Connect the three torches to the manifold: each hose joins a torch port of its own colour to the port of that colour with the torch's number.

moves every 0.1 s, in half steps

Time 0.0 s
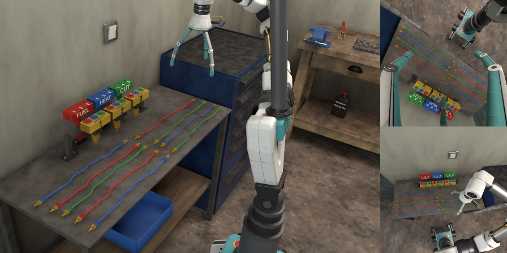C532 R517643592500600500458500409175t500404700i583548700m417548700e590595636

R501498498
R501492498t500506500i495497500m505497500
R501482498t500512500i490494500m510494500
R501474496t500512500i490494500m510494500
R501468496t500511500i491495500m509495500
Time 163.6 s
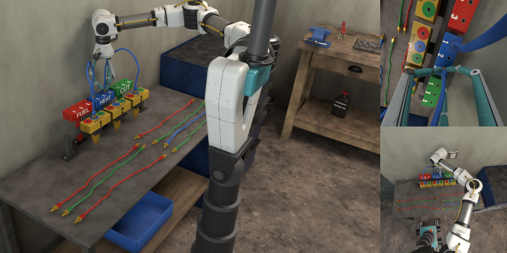C532 R422686615500600501424500565010t500491697i510507699m489507698e513598606

R503482495t500498500i501500499m499500499
R504462493t500498500i502500499m499500499
R501436485t500490501i510504500m492504500
R495412479t500488502i512506501m489506501
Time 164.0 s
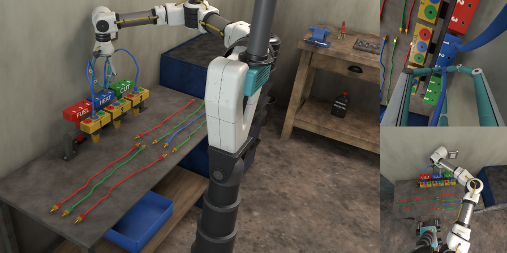C532 R423682614500600500424500565019t500486697i514509698m485509698e514597606

R489388470t500489502i509504501
R484368465m497502501e489442486
R484352467t500497501m500500501e483432481
R489344472e489428480
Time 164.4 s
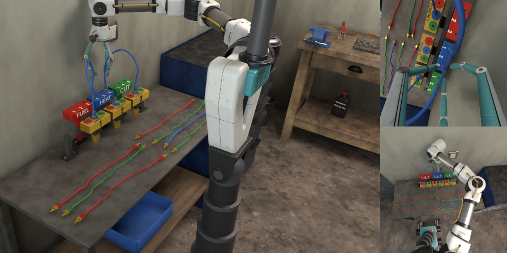C532 R421664610500600500424500565039t500475699i523513699m477514699e513588605

R508344473500496500500e501430487
R532352472498492500500
R572384467498486500500
R610420462496480501500
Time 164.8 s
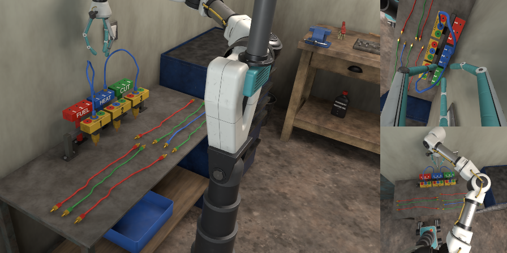C532 R424641606500600500422500562040t500474700i523513699m477514700e516578605

R638462459496476501500e628494554
R650494457496472501500e640508554
R648526455496470501500e640522547
R641554453494468501500
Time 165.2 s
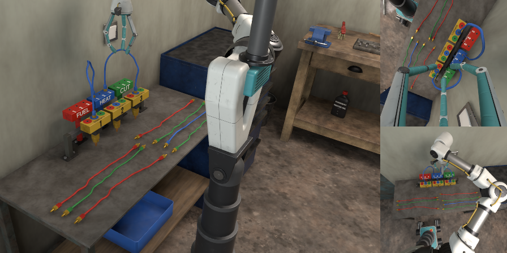C532 R446637600498600499414499550040t500474700i523513699m477514700e537577613

R627582454494468501500
R615600455495468503500
R603614456495470503500
R593624458497470503500
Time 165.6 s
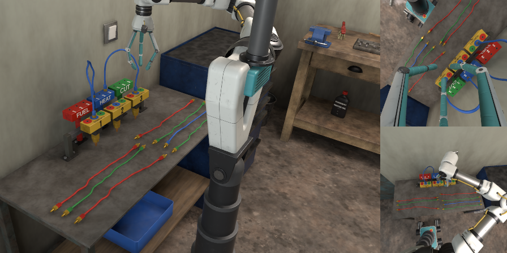C532 R463650594497600496407499537040t500474700i523513699m477514700e556586618

R585630458497470503500e586554507
R579634459497472503500
R575638462497472503500
R571638463497472503500
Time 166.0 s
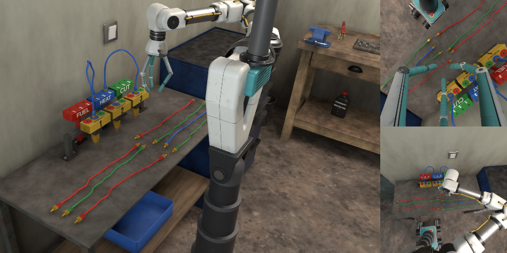C532 R477673588496600493402497520040t500474700i523513699m477514700e567595619

R569640463497472505500
R568642464497474505500
R562644467497476505500
R555644471497480505500e531542493
